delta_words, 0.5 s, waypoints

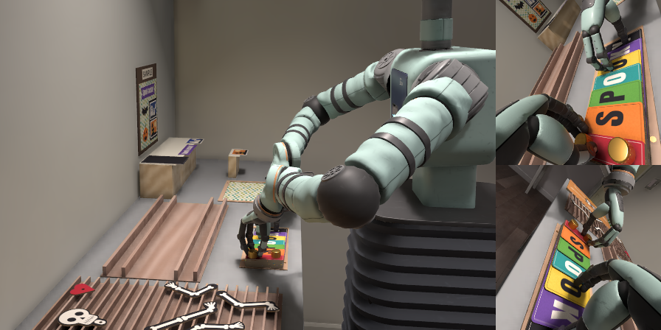R 65 489 1262, -4 100 -6, -48 -7 -88, 60, tips 13 4 105, 20 76 106, 5 77 106. L 25 475 1103, 0 100 0, 65 0 -76, 15, tips 16 -26 103, 19 -53 105, 5 -54 105. Base. Camera 505, 1 25 97, 100 -2 0

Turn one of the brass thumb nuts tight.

R down 9 tipaway 1 cw 1 tipright 1 open 3t500499501i500499499m500501500 L left 2 down 1 near 1 cw 31 close 1t497500500i500501500m500501500 B500501500
